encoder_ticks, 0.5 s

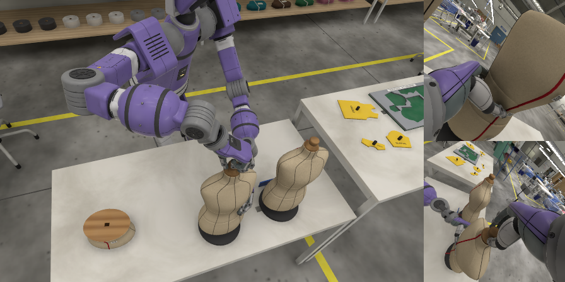R joints -32 115 58 97 114 -56 -16, 516 -280 1148, -1 -1 -100, 76 65 -1, 23, tips 15 29 124, 24 66 125, 6 67 125, -10 41 61. L joints 55 -4 -52 58 91 -16 13, 520 -254 912, -15 -95 -26, -99 15 0, 88, tips 15 0 125, 20 -106 124, 4 -101 126, -13 -104 122. Torso joints 476. Base. Camera 715 -674 1788, -36 51 -78, 76 65 7
1688,3356,2710,3147,3350,1407,1868,23,15,29,124,24,66,125,6,67,125,-10,41,61,2674,2000,1451,2713,3079,1861,2192,88,15,0,125,20,-106,124,4,-101,126,-13,-104,122,476,0,0,2048

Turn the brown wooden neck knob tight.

1817,3435,2580,3323,2947,1318,2793,7,16,46,119,23,58,123,6,59,122,-10,41,58,2678,2002,1445,2715,3069,1864,2207,73,16,-36,123,21,-95,127,3,-91,127,-13,-99,123,475,0,0,2048
